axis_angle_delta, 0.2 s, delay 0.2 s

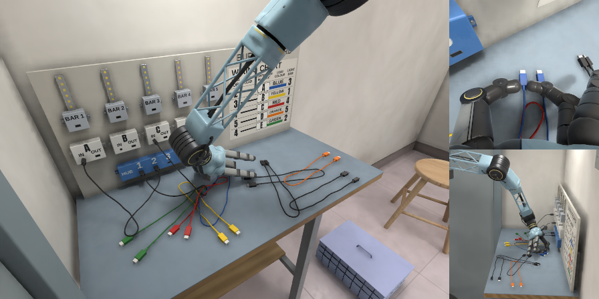R 813 239 10, 54 -40 -74, -44 -88 16, 9, tips 0 -18 158, 30 125 157, 0 14 161, -30 126 156. Camera 147 392 505, 83 -22 -51, -27 -96 -3

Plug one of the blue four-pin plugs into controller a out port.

position: -0.1 0.0 0.6; rotation: 0.61 -0.68 -0.39 0.2; gripper: 0.0; thumb: 0.0 0.2 -0.2; index: 0.0 -0.4 0.3; middle: 0.0 -0.6 -0.3; ring: 0.0 -0.5 0.4
